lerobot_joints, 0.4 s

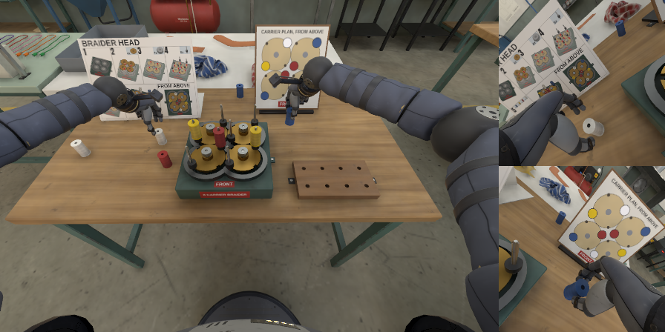R joints 85 27 -90 69 60 -59 47, 719 -148 122, 0 0 -100, 100 4 0, 25, tips 15 26 124, 24 66 125, 7 65 125, -10 41 57, -21 41 52. L joints 81 48 -91 73 66 -50 36, 693 333 87, 0 -1 -100, -100 -4 1, 54, tips 15 -12 124, 23 -81 126, 6 -81 125, -10 -40 66, -21 -39 59. Torso joints 686. Base. Head 0 52. Camera 126 0 570, 62 0 -78, 0 -100 0
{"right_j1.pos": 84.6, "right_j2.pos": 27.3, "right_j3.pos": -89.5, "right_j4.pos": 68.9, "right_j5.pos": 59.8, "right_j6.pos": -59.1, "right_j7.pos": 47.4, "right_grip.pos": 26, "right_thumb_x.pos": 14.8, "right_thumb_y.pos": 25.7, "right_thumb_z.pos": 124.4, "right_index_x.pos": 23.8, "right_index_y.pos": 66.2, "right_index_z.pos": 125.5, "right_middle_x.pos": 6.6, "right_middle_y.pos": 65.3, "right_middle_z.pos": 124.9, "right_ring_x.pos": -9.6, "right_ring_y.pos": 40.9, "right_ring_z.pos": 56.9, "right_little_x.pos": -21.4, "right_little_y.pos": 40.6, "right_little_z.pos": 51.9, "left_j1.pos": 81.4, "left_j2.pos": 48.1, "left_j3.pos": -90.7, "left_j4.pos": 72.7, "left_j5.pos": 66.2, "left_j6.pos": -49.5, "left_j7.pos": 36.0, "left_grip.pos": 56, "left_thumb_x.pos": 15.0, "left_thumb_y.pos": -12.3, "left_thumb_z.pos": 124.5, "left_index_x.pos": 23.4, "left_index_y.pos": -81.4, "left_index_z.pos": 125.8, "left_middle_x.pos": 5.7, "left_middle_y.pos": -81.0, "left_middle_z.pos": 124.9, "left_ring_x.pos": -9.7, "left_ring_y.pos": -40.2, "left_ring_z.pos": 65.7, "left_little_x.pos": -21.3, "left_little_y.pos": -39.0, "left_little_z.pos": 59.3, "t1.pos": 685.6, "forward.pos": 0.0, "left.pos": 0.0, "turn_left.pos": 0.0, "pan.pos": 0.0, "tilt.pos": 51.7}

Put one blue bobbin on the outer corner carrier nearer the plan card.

{"right_j1.pos": 93.3, "right_j2.pos": 24.2, "right_j3.pos": -87.4, "right_j4.pos": 69.4, "right_j5.pos": 65.3, "right_j6.pos": -68.2, "right_j7.pos": 46.8, "right_grip.pos": 11, "right_thumb_x.pos": 17.1, "right_thumb_y.pos": 51.0, "right_thumb_z.pos": 116.1, "right_index_x.pos": 21.7, "right_index_y.pos": 51.8, "right_index_z.pos": 120.8, "right_middle_x.pos": 6.0, "right_middle_y.pos": 53.8, "right_middle_z.pos": 120.2, "right_ring_x.pos": -10.6, "right_ring_y.pos": 41.9, "right_ring_z.pos": 55.9, "right_little_x.pos": -21.4, "right_little_y.pos": 41.7, "right_little_z.pos": 50.9, "left_j1.pos": 80.1, "left_j2.pos": 47.9, "left_j3.pos": -90.9, "left_j4.pos": 71.5, "left_j5.pos": 65.6, "left_j6.pos": -47.8, "left_j7.pos": 35.8, "left_grip.pos": 56, "left_thumb_x.pos": 15.1, "left_thumb_y.pos": -11.8, "left_thumb_z.pos": 124.4, "left_index_x.pos": 24.3, "left_index_y.pos": -82.2, "left_index_z.pos": 125.7, "left_middle_x.pos": 5.7, "left_middle_y.pos": -81.0, "left_middle_z.pos": 124.9, "left_ring_x.pos": -9.7, "left_ring_y.pos": -40.2, "left_ring_z.pos": 65.7, "left_little_x.pos": -21.0, "left_little_y.pos": -39.0, "left_little_z.pos": 59.5, "t1.pos": 684.7, "forward.pos": -0.1, "left.pos": 0.0, "turn_left.pos": 0.0, "pan.pos": 0.0, "tilt.pos": 51.7}
